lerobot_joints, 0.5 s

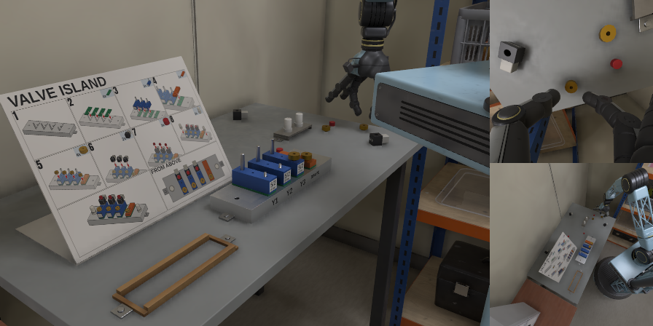R joints 6 46 -11 108 17 28 -38, 673 -154 59, 0 0 -100, 99 15 0, 35, tips 0 -30 176, 30 125 157, 0 28 178, -30 125 157. Torso joints 548. Base. Camera -406 702 460, 84 -37 -39, -40 -91 -1
{"j1.pos": 5.9, "j2.pos": 45.9, "j3.pos": -10.7, "j4.pos": 108.0, "j5.pos": 17.3, "j6.pos": 27.6, "j7.pos": -37.6, "grip.pos": 23, "thumb_x.pos": 0.0, "thumb_y.pos": -30.2, "thumb_z.pos": 176.0, "index_x.pos": 30.3, "index_y.pos": 124.7, "index_z.pos": 157.0, "middle_x.pos": 0.0, "middle_y.pos": 28.5, "middle_z.pos": 178.1, "ring_x.pos": -30.3, "ring_y.pos": 124.6, "ring_z.pos": 156.9, "t1.pos": 548.1, "forward.pos": 0.0, "left.pos": 0.0, "turn_left.pos": 0.0}

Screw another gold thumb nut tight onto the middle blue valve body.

{"j1.pos": 6.1, "j2.pos": 46.4, "j3.pos": -10.3, "j4.pos": 108.1, "j5.pos": 17.4, "j6.pos": 26.5, "j7.pos": -37.9, "grip.pos": 24, "thumb_x.pos": 0.0, "thumb_y.pos": -30.3, "thumb_z.pos": 175.6, "index_x.pos": 30.3, "index_y.pos": 124.3, "index_z.pos": 157.1, "middle_x.pos": 0.0, "middle_y.pos": 27.7, "middle_z.pos": 177.6, "ring_x.pos": -30.3, "ring_y.pos": 125.0, "ring_z.pos": 156.9, "t1.pos": 548.0, "forward.pos": -0.2, "left.pos": 0.0, "turn_left.pos": 0.0}
